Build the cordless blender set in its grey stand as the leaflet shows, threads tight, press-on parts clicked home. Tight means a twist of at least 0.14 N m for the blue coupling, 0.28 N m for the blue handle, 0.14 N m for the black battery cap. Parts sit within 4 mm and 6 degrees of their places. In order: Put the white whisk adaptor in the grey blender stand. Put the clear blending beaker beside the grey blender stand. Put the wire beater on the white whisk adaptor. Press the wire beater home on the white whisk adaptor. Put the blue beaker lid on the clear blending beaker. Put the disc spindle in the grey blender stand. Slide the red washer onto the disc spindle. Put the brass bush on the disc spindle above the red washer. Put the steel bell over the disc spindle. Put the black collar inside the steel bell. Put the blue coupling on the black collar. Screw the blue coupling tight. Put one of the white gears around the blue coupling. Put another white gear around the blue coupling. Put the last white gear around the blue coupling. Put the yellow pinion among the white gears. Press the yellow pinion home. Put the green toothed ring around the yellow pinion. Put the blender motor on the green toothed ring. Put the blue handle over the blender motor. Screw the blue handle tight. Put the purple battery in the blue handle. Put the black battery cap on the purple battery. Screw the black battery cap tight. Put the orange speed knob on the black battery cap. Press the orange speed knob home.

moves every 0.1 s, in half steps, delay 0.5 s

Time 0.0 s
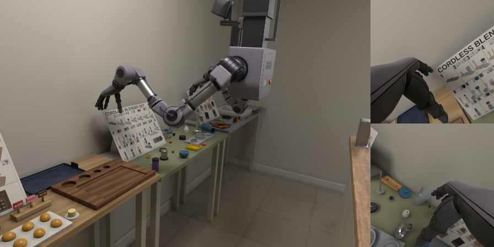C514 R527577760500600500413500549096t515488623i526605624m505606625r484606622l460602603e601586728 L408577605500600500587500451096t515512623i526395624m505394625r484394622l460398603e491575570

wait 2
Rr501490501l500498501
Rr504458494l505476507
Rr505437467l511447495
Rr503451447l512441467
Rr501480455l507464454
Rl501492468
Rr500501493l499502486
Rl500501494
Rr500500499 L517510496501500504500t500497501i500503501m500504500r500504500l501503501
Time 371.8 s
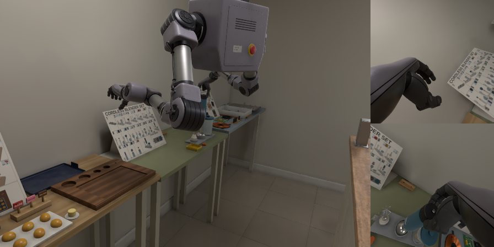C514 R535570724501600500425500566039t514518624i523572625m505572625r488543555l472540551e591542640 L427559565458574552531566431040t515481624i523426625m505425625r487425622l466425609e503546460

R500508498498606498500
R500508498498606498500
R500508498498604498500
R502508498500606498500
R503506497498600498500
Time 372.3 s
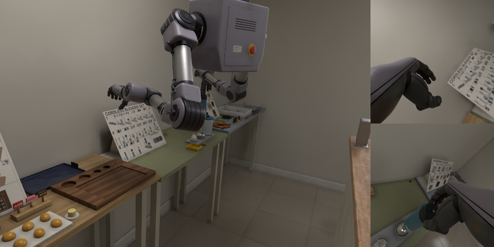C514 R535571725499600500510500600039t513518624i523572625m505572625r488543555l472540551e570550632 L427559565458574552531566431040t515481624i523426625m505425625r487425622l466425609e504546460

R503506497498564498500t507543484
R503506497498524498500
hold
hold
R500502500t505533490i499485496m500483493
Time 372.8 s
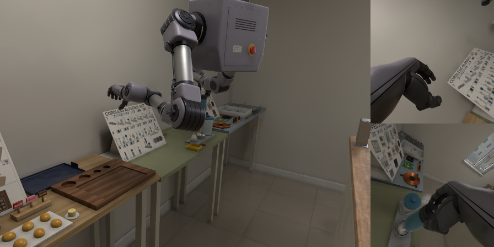C514 R535571725499600500587501550039t513518624i523572625m505572625r488543555l472540551e548538640 L427559565458574552530566431040t515481624i523426625m505425625r487425622l466425609e504546460

R500498500t502512498i500495499m500494498
R500498500t499500500i500501500m500500501
Rt499500500m500501500
Rt499500500i500501500
Rt500501500m500501500
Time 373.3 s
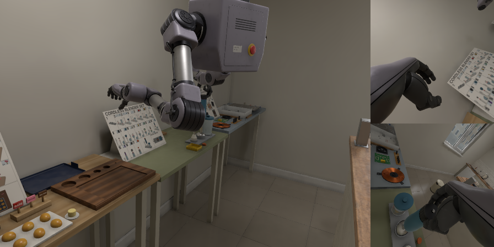C514 R535571725500600500597500523039t514518624i523572625m505572625r488543555l472540551e543531644 L427559565458574552530566431040t515481624i523426625m505425625r487425622l466425609e503546460

Rt500499500i500503500m500503500
R500500500500494500500t501496499i501506500m500507500r500499503l500499502
R500500502500458500500t501495500i501506500m500507500r500499505l500499504
R500500500500418500500t501498500m500503500r500499506l500499504
R500502498500398500500t501501500r500499506l500499505
R500502498502392500500r500499505l500499504
R500500500502392500500t500502500l500499504
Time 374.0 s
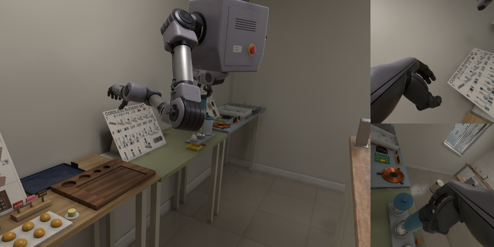C514 R535570725500600499597500523046t513514625i523574625m505575626r488543555l472540551e543531644 L427559565458574552530566431040t515481624i523426625m505425625r487425622l466425609e503546460

R498500500500394500500r500499502
R498498500500394502500t500501500
R500498500500392502500
R500500498500394502500
R500500498500392502500t500502500i500498500m500498500
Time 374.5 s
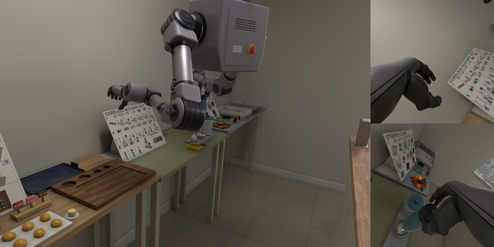C514 R535570725501600500560500580054t515512624i524580625m505581625r489541564l473538557e556545635 L427559565458574552531566431040t515481624i523426625m505425625r487425622l466425609e503546460

R500498498499392504500t500505500i500495500m500495500
R500498500499402504500m500495500
R500496502499436504500t500504500i500495500m500495500
Rt500499500i499495500m500495500
R500500500i500499500m500495500
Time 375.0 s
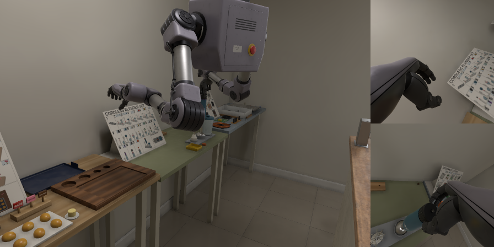C514 R535571724502600500468500595053t515513624i524580625m505581625r489540566l473538560e580548634 L427559565458574552530566431040t515481624i523426625m505425625r487425622l466425609e503546459

Rt501508499i500497499m500497499
Rt502526495i499490498m500491497r500501498l500500498
R502502498t503539488i499481496m500484494r500500497
R500506498t504542485i498478494m500481492r500500497l500500497
R500510498500506500500t504542484i498476493m500479491r500500497
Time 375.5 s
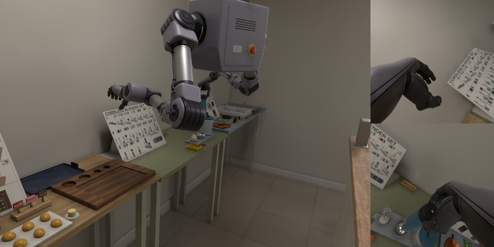C514 R535570724500600501416500554044t515516624i523575626m505574626r489540566l473538560e592540642 L427559565458574552530566431040t515481624i523426625m505425625r487425622l466425609e503546460

R500512498500542500500m500479492r500500497l500500498
R500510498498582500500r500500497l500500498
R499510496498604500500t507542484r500500497l500500498
R500510498500606498500
R500510500500606498500r500501498l500501498
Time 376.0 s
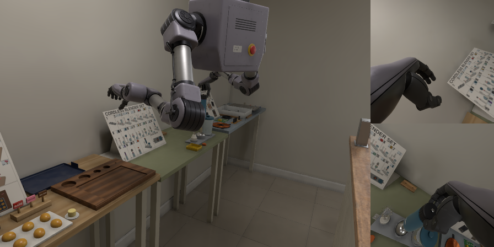C514 R535570724500600501416499554039t514519624i523574625m505573625r489540563l473538557e592540642 L427559565458574552530566431040t515481624i523426625m505425625r487425622l466425609e503546460

R500510500500606498500
R500510498500608498500
R500510498498608498500r500501499l500501498
R500512498498608498500
R500510498498610498500
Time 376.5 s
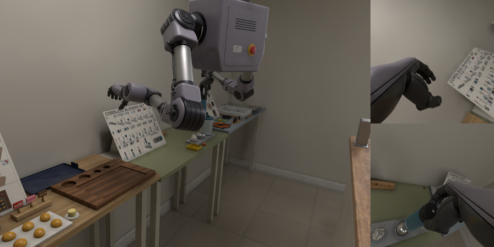C514 R535571724500600500469500595039t513519624i523573625m505572625r489540559l473538554e581549634 L427559565458574552531566431040t515481624i523426625m505425625r487425622l466425609e504546460

R501510496498608498500t507542484r500501499l500501499
R501510496498600498500
R501510496500562498500
R501510494500524498500
hold
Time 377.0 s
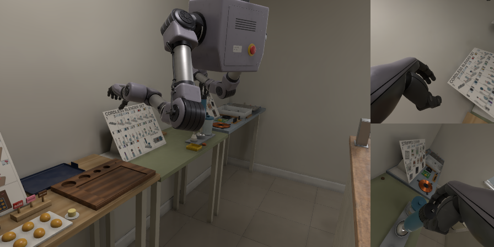C514 R535571725499600500561500579039t514519624i523573625m505572625r488542557l472540551e556545635 L427559565458574552530566431040t515481624i523426625m505425625r487425622l466425609e504546460

hold
R500504500t506533490i498482496m500484495
R500500500t502512498i499494499m500494499
R500500500t499500500i500501500m500501500
Rt499500500
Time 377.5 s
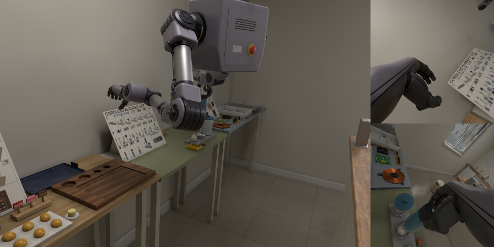C514 R535571725500600501597500523039t514519624i523573625m505572625r488543556l472540550e543531644 L427559565458574552530566431040t515481624i523426625m505425625r487425622l466425609e504546460

Rt499500500i500501500
Rm500501500
Rt500498500i500503500m500503500
R500500500500492500500t501495500i501506500m500507500r500499503l500499502
R498500500500456500500t502495500m500507500r500498506l501498505
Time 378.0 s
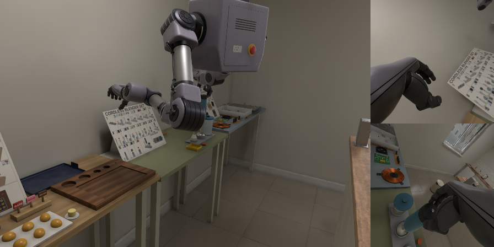C514 R535570725500600500597500523042t514517624i523574625m505573625r488543556l472540550e543531644 L427559565458574552531566431040t515481624i523426625m505425625r487425622l466425609e503546460

R498500500500418500500t501498500m500503500r500497507l501498506
R500502498498398500500t501501500i500501500r500499505l500498505
R500500500500392500500i500499500r500500504l500499504
R500500500502394500500
R500500498502394500500t500501500
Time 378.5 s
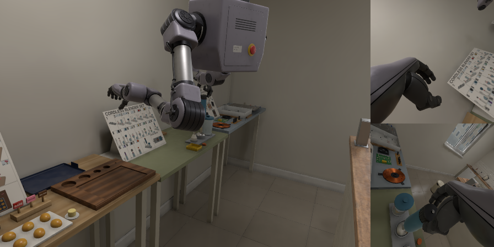C514 R535570725500600500596500528052t514513624i523579625m505579625r488542558l472540552e543531644 L427559565458574552530566431040t515481624i523426625m505425625r487425622l466425609e503546460

R500500498500394500500
R500498500500394502500
R498498500500394502500
R500498500500394502500t500502500i500498500m500498500r500500501
R500500498497396503500t500505500i500495500m500495500
